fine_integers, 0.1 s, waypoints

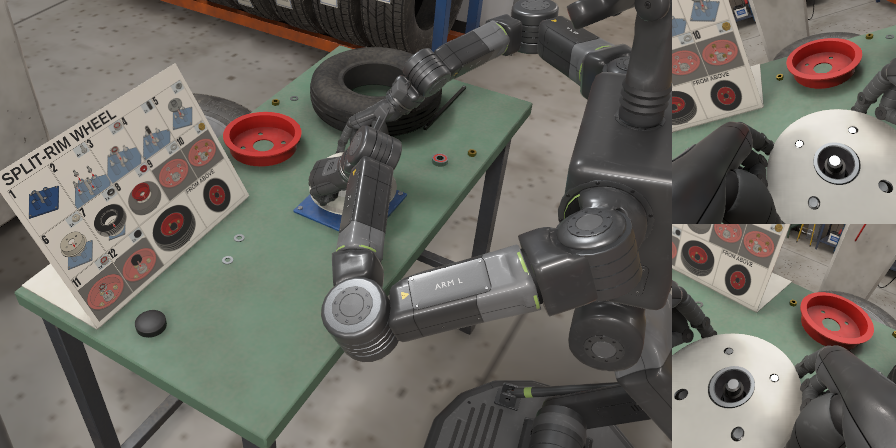R 495 -124 67, -5 38 -92, 100 -1 -6, 64, tips 9 -8 123, 11 99 124, 6 45 63, -10 43 56, -22 42 51. L 495 -9 69, -6 -36 -93, -100 0 6, 60, tips 5 3 124, 11 -99 125, 6 -45 63, -10 -43 56, -22 -42 51. Base. Camera 92 984 940, 29 -69 -66, -92 -38 0
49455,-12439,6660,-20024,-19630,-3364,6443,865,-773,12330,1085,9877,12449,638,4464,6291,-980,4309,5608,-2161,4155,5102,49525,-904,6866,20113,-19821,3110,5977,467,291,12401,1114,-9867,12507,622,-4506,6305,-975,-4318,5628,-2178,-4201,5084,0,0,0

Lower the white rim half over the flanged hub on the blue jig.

49655,-11918,6479,-20017,-19738,-3755,5002,1853,-119,12622,1383,9281,12650,638,4463,6487,-976,4218,5794,-2161,4155,5202,49537,-1514,6722,20116,-20207,3692,4568,1575,-1018,12704,1515,-8272,12806,620,-4508,6369,-989,-4245,5613,-2144,-4204,5072,-17,-19,-2
